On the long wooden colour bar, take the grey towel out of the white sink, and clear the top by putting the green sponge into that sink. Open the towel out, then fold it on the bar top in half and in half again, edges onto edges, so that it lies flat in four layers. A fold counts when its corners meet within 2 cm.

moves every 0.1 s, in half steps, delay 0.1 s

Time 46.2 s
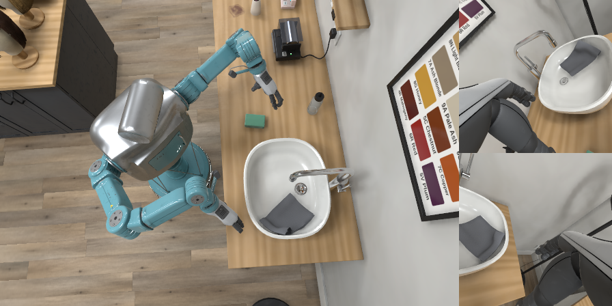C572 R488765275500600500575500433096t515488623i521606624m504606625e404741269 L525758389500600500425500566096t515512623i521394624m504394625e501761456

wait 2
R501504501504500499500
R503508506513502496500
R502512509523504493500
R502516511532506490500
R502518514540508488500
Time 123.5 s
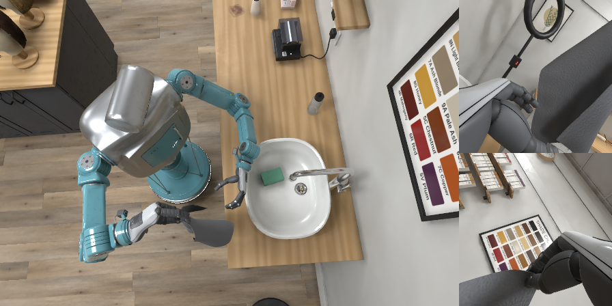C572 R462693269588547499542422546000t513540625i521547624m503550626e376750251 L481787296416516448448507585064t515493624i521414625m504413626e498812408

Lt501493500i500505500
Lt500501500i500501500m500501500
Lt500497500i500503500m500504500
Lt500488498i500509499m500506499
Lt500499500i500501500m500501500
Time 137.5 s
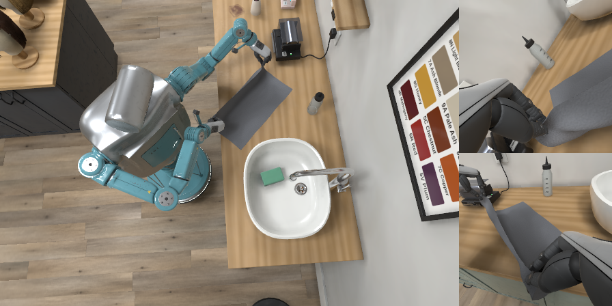C572 R468820395478569569595531499000t515543624i521550626m503550627e427784294 L530818470512599498409512540000t515463625i522450625m504452625e454819463

R461562535515498516500e465592526 L458562540501500507500
R463560533515498516500e462584529 L460560536501500507500
R469548528512500513500e460572527 L466550531
R476536521508500509500e466556525 L476536524501500504500
R488520511504500504500e479530516 L487520512
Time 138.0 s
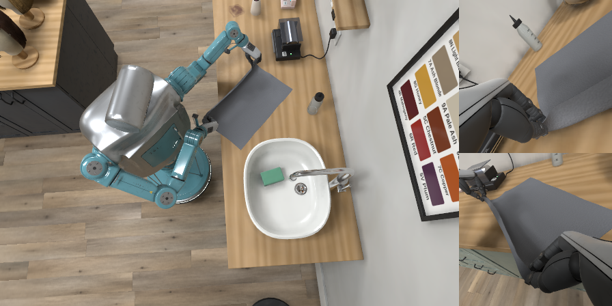C572 R458835404468556577590544505000t515544624i521551626m503550627e417808301 L519834480506600499408507539000t515462625i522450625m504452625e443823461

Re493510507
L500500500
hold
hold
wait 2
R499500501500498503500
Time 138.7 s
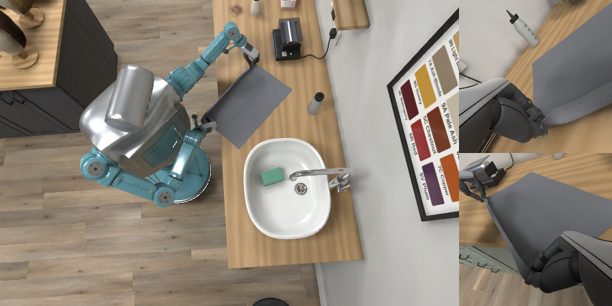C572 R456837405467554578589545506000t515544624i521551626m503550627e414812303 L517837481505600499408505539000t515462625i522450625m504452625e442823461

hold
R500500500500500500500
hold
R503492495499502499500 L507492493501500501500
R513480488497504497500 L518480484503502506500
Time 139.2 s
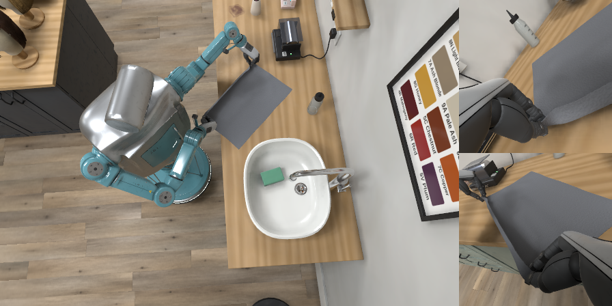C572 R456837405467554578589546506000t515544624i521551626m503550627e414812303 L517837481505600499408505539000t515462625i522450625m504452625e442823461

R525466477495508497500 L531468475505506509500
R531456469492510494500 L540458467506508510500e541466533
R537456464489512494500 L549458459506510513500e539452543
R543464461489514494500e528450478 L554464452509510513500e549452537
R548472457488514495500e528444475 L558474448509508513500e560460522
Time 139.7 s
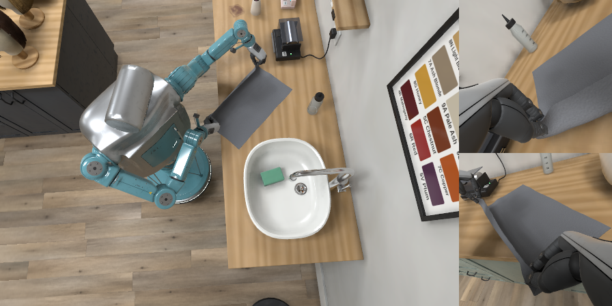C572 R463829399475560576591542497000t515543624i521550626m503550626e417807300 L525828474497600503410495544000t514462625i522450625m504452625e450816467

R549482453485514495500e522450480 L561484445509506513500
R549490456485516495500e521448481 L561492448509506513500
R546498459488518495500e516456485 L557500449509508513500
R545506460489518497500 L555508451509508516500
R542514460489518497500 L554514452508508517500
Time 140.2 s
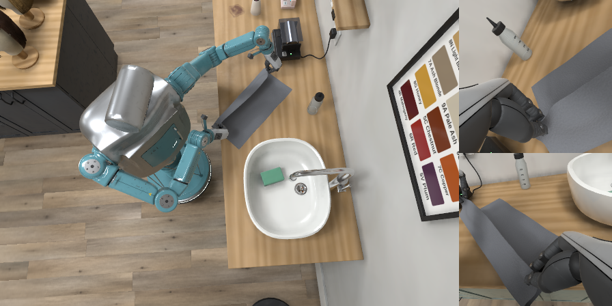C572 R476825387489570571591536479000t515543624i521550626m503550626e423793295 L540824461484598513415479549000t514462625i522450625m504452625e467805471

R542520463489518497500 L551522455508506517500
R540522464489516497500 L549526456508506517500
R534524469490516498500 L545526463505506514500
R527524473493514498500 L537524470504506510500
R524524479495514497500 L530526473504508504500
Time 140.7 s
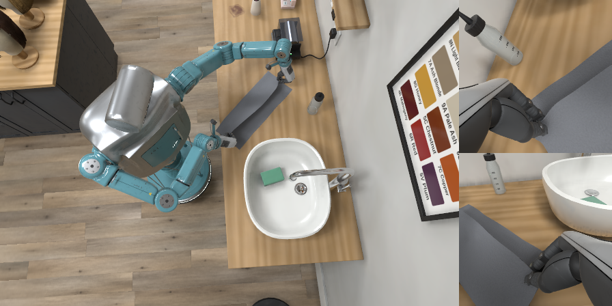C572 R488830377501576565587531462000t515543624i521550626m503549626e424792295 L553830449468592522424462552000t514462625i522450625m504452625e484792468

R524524479496512496500 L527528473504508504500
R522524480497512497500 L527528476504506504500
R518524481497512497500 L525528480503506503500
R513516488497508497500 L516520485501506501500
R506506495499504499500
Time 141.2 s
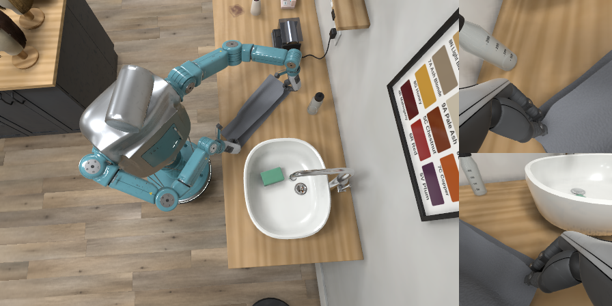C572 R494836372509578562584528453000t515543624i521550626m503549626e423795296 L560836444465590528429456554000t514462625i522450625m504452625e493787462

L501502499500500500500
hold
hold
R499498501 L499498501
R494486505500498500500 L494486505497498497500
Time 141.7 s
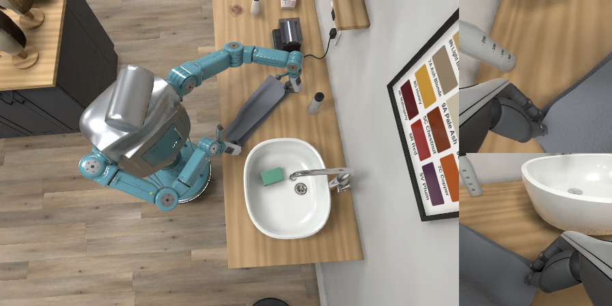C572 R495838371511579561583527450000t515543624i521550626m503549626e423796296 L561838442465589528430455555000t514462625i522450625m504452625e494787461

R490472509501494501500 L487470509495498494500
R484462515503492500500 L479454516493496493500
R479454519503490500500 L475446520492494491500
R476450521503490500500 L472444525491494490500
R475450523503488500500e512466492 L470444529492494488500
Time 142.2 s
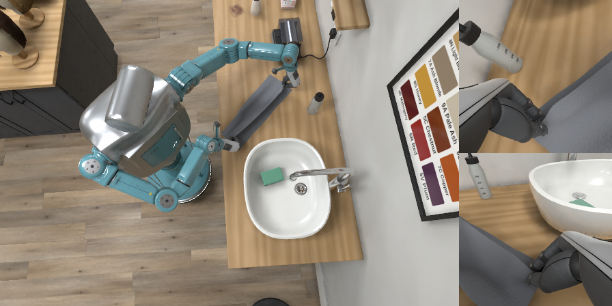C572 R491830374508577563585528455000t515543624i521550626m503549626e424793295 L558829445470593523426462555000t514462625i522450625m504452625e488787466

R471450528503484497500e512454487 L466444531491494487500
R467452529504480496500e509462489 L461446535491492484500
R463454533506478495500e505470490 L455450540491490484500
R460456536505478493500e508462491 L451454541492492483500e452526516
R458464537506480492500e505470493 L451462541494494481500e445520520
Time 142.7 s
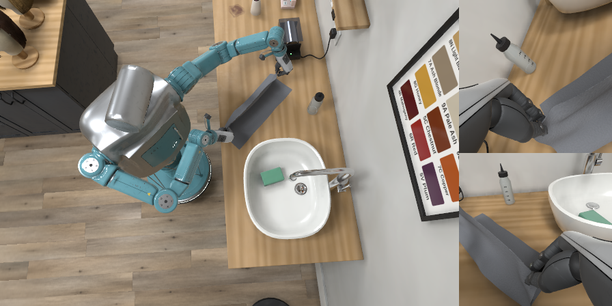C572 R483817381500575566592526470000t515543624i521550626m503549626e426784293 L548815454482598513418478552000t514462625i522450625m504452625e477797470

R458472537508482491500 L452470540494494478500e439520519
R460480536508482491500 L452474540494494476500e435524515
R460484536509482492500 L454480538496494477500e442528507
R466486531507486493500 L461486532497496481500
R475490523506490495500 L473490524496496487500
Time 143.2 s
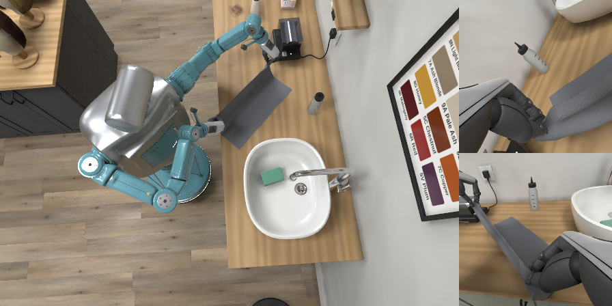C572 R472809391495571570597520487000t515543624i521550626m503550626e427781292 L536807464502600507412499548000t514462625i522450625m504452625e461804474

R487496512504494496500 L487494512498498491500
L496500504
L500500500
hold
hold
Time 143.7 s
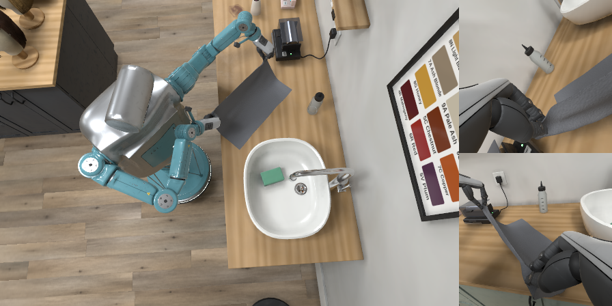C572 R468808394493570571598517492000t514543624i521550626m503550626e426783293 L533806468509599505412506546000t514462625i522450625m504452625e457807473

R500500500500498500500
hold
hold
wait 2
R501514499500502503500 L503516497501500507500
R504530496498504507500 L509530495502502514500
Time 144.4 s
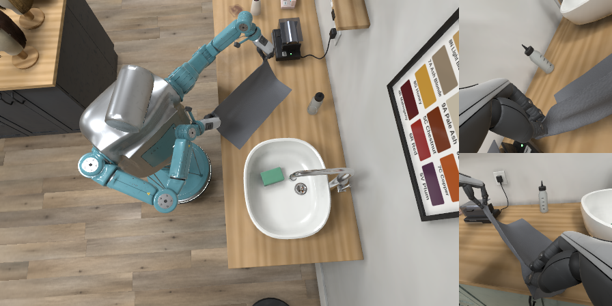C572 R468808394493570571598517493000t514543624i521550626m503550626e426783293 L533806468509599505412506546000t514462625i522450625m504452625e457807473

R516536485495506510500 L521536484505504520500
R528532475494512511500 L534532472504504523500
R539524465494516511500 L545524463506504524500
R545516460494518511500e503486497 L551516458507506523500
R546516459492520509500 L552518456506506519500
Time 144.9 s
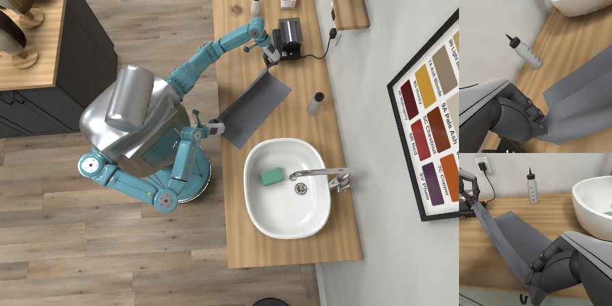C572 R473816390493572569595525484000t515543624i521550626m503550626e426784293 L539814462491599509414487549000t514462625i522450625m504452625e465801474

R545524460493520507500 L552526456506506516500
R542528463494520505500 L548532457506506513500
R539532465494520505500 L545536460506506513500
R533534471496516504500 L540538464505506512500
R530536473496514501500 L534540469505506509500
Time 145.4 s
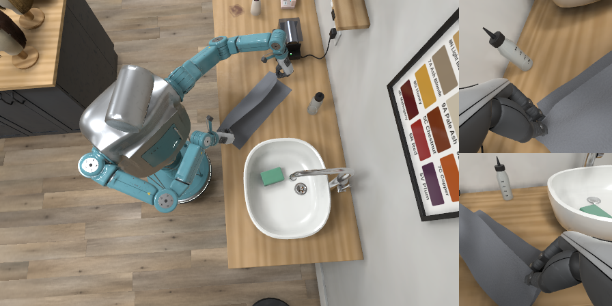C572 R485822379500575566589530466000t515543624i521550626m503549626e426784293 L551821451475596516420470552000t514462625i522450625m504452625e480790472

R526536475496514501500 L530542471507506507500
R524536479496514501500 L529542472507506507500
R519534483496512501500 L524540479507508507500
R516532485497510500500e492530509 L518540484505508506500
R513530488499508499500 L515538490504506504500e525468483
